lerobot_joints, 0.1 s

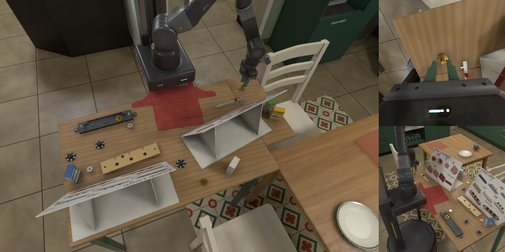R joints -70 51 101 -1 28 -12, 267 379 851, 0 -1 -100, 99 -12 0, 24. Torso joints 528. Base. Camera 967 -253 1770, -49 23 -84, 36 93 4
{"j1.pos": -70.1, "j2.pos": 51.2, "j3.pos": 101.2, "j4.pos": -0.8, "j5.pos": 28.1, "j6.pos": -12.1, "grip.pos": 22, "t1.pos": 528.2, "forward.pos": 0.0, "left.pos": 0.0, "turn_left.pos": 0.0}

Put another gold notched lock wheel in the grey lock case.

{"j1.pos": -70.1, "j2.pos": 51.3, "j3.pos": 101.4, "j4.pos": -0.8, "j5.pos": 27.8, "j6.pos": -12.0, "grip.pos": 22, "t1.pos": 528.2, "forward.pos": 0.0, "left.pos": 0.0, "turn_left.pos": 0.0}
